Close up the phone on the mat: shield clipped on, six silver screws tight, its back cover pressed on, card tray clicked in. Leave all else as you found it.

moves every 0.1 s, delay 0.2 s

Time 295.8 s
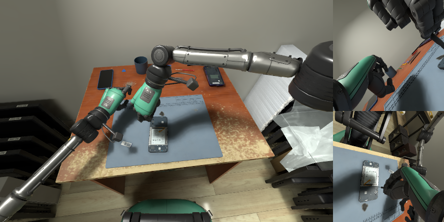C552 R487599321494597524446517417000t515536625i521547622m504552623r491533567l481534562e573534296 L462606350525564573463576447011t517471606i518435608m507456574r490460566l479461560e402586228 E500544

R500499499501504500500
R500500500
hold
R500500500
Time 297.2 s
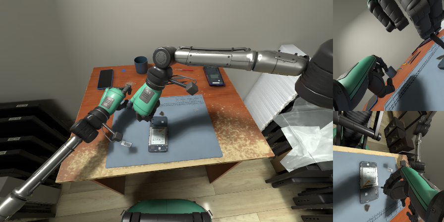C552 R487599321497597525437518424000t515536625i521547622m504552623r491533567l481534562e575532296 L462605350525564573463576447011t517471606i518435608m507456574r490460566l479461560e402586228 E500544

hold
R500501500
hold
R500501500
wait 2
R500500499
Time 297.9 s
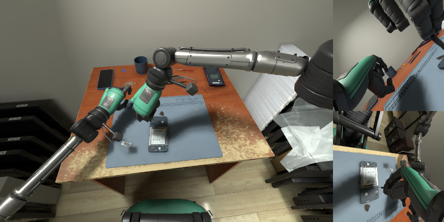C552 R487599321497597525437518424000t515536625i521547622m504552623r491533567l481534562e575533296 L462605350525564573463576447011t517471606i518435608m507456574r490460566l479461560e402586228 E500544

hold
hold
hold
hold
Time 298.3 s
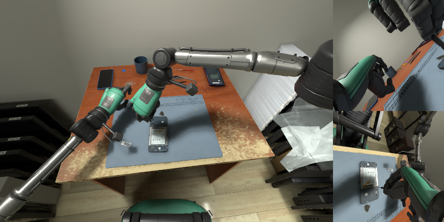C552 R487599320497597525437518424000t515536625i521547622m504552623r491533567l481534562e575533296 L462605350525564573463576447011t517471606i518435608m507456574r490460566l479461560e402586228 E500544

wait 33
R500499500
R500498500
R500498500500502500500
R500498500500504500500
R500499500500505500500
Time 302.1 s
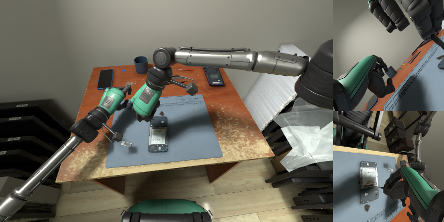C552 R487599321497597525436518425000t515536625i521547622m504552623r491533567l481534562e575533296 L462605350525564573463576447011t517471606i518435608m507456574r490460566l479461560e402586228 E500544

R500500500500504500500
hold
hold
hold
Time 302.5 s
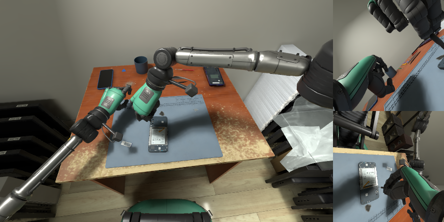C552 R487599321499597525433518428000t515536625i521547622m504552623r491533567l481534562e576532296 L462605350525564573463576447011t517471606i518435608m507456574r490460566l479461560e402586228 E500544

R500499499500502500500
R499499499500504500500
R499499500500505500500
R500500500500504500500
hold
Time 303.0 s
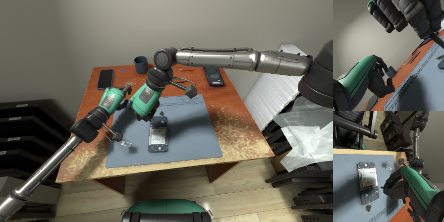C552 R487599320500597525429518432000t515536625i521547622m504552623r491533567l481534562e576532296 L462605350525564573463576447011t517471606i518435608m507456574r490460566l479461560e402586228 E500544

hold
hold
R499499500500502501500
R499499500500504501500
R500500499500505500500e501495500
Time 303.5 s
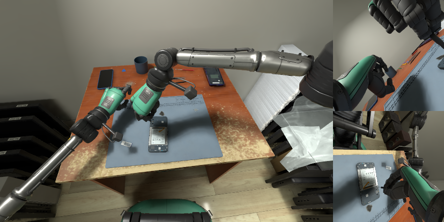C552 R487599321500597525428518433000t515536625i521547622m504552623r491533567l481534562e577532295 L462605350525564573463576447011t517471606i518435608m507456574r490460566l479461560e402586228 E500544

R500500499500504500500
R500500500
hold
hold
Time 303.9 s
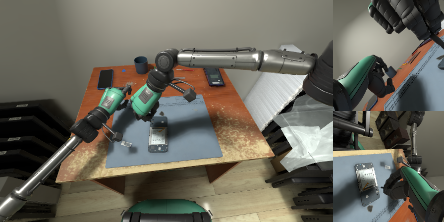C552 R487599320501597525424517437000t515536625i521547622m504552623r491533567l481534562e577531295 L462605350525564573463576447011t517471606i518435608m507456574r490460566l479461560e402586228 E500544

hold
R500499500500502500500
R500499500500504500500
R500499500500505500500
R500500499500504500500
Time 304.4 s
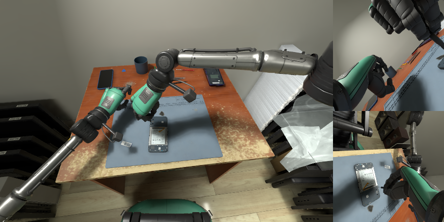C552 R487599321502597525423517439000t515536625i521547622m504552623r491533567l481534562e578531295 L462605350525564573463576447011t517471606i518435608m507456574r490460566l479461560e402586228 E500544

hold
hold
hold
hold
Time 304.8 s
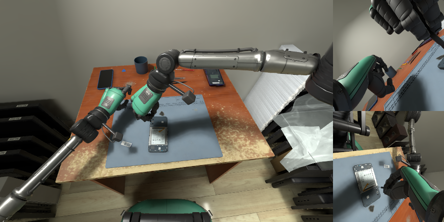C552 R487599320502597525421517441000t515536625i521547622m504552623r491533567l481534562e578530295 L462605350525564573463576447011t517471606i518435608m507456574r490460566l479461560e402586228 E500544

R500501500
hold
R500501500
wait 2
R500500499500505500500
R500500499500509500500
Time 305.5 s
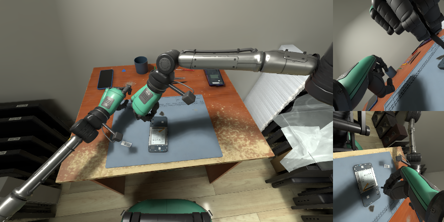C552 R487599320502597525421517442000t515536625i521547622m504552623r491533567l481534562e578531295 L462605350525564573463576447011t517471606i518435608m507456574r490460566l479461560e402586228 E500544

R500500499500514500500
R499500499500517500500
R498500499499519500500e502490500
R498500500500519500500
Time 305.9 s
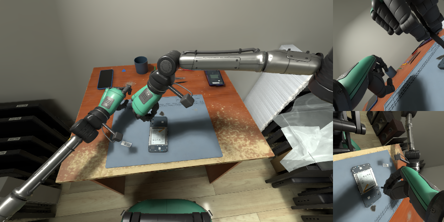C552 R487599320506597525413517453000t515536625i521547622m504552623r491533567l481534562e580529295 L462605350525564573463576447011t517471606i518435608m507456574r490460566l479461560e402586228 E500544

R498500500500518500500
R499500500500518500500
R499500500500519500500
R499500501500519500500
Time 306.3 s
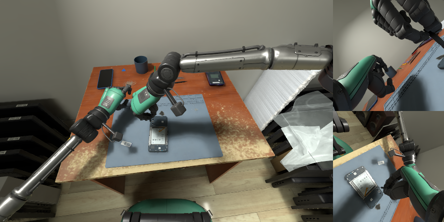C552 R486599320512597522404517477000t515536625i521547622m504552623r491533567l481534562e580525295 L462605350525564573463576447011t517471606i518435608m507456574r490460566l479461560e402586228 E500544

R498500500500519500500e495490501
R498500501500519500500
R498500500500518500500
R499500501500518500500
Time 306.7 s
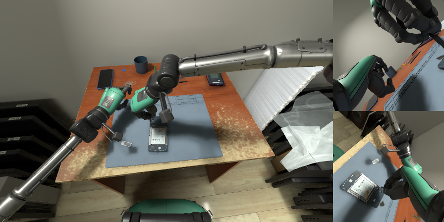C552 R486599320518597517402517506000t515536625i521547622m504552623r491533567l481534562e578521295 L462605350525564573463576447011t517471606i518435608m507456574r490460566l479461560e402586228 E500544

R499500501500519500500
R499500501500519500500e494496501
R499500500500516500500
R499500500500512500500
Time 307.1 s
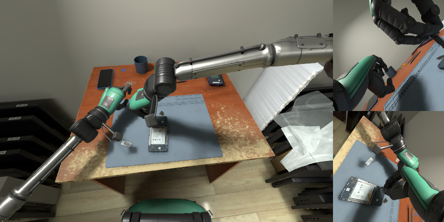C553 R486599320522597513406517528000t515536625i521547622m504552623r491533567l481534562e576520295 L462605350525564573463576447011t517471606i518435608m507456574r490460566l479461560e402586228 E500544

R500501500500507500500
R500500500
hold
hold
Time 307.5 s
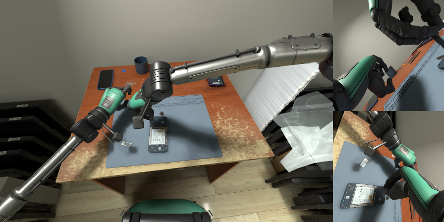C552 R485599321523597510411517542000t515536625i521547622m504552623r491533567l481534562e575520296 L462606350525564573463576447011t517471606i518435608m507456574r490460566l479461560e403586228 E500544

R500500500500504500500
R501500500500509500500
R500500500500513500500
R500500501500516500500e492499502
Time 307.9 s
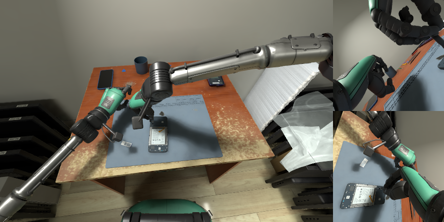C552 R486599320524597509412517545000t515536625i521547622m504552623r491533567l481534562e575520296 L462606350525564573463576447011t517471606i518435608m507456574r490460566l479461560e402586228 E500544

R499500501500518500500
R499500501500518500500
R499500501500518500500
R499500501500517500500
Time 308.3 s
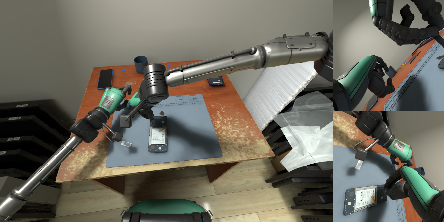C552 R485599320525597503425517563000t515536625i521547622m504552623r491533567l481534562e572520297 L462605350525564573463576447011t517471606i518435608m507456574r490460566l479461560e402586228 E500544

R499500501500515500500
R499500501500511500500
R500499501500507500500e497496500
hold
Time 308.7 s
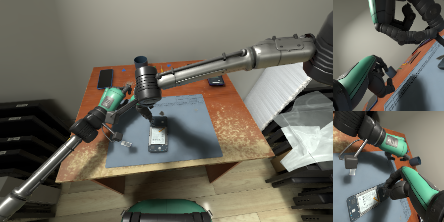C552 R485599321525597498441517579000t515536625i521547622m504552623r491533567l481534562e569521297 L462605350525564573463576447011t517471606i518435608m507456574r490460566l479461560e402586228 E500544

hold
R500501499
hold
hold
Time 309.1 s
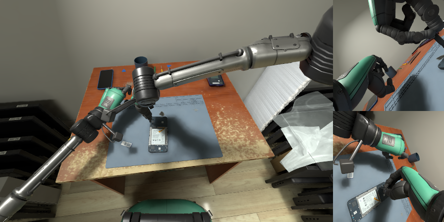C552 R485599321525597497444517581000t515536625i521547622m504552623r491533567l481534562e568520297 L462606350525564573463576447011t517471606i518435608m507456574r490460566l479461560e402586228 E500544

hold
hold
hold
hold
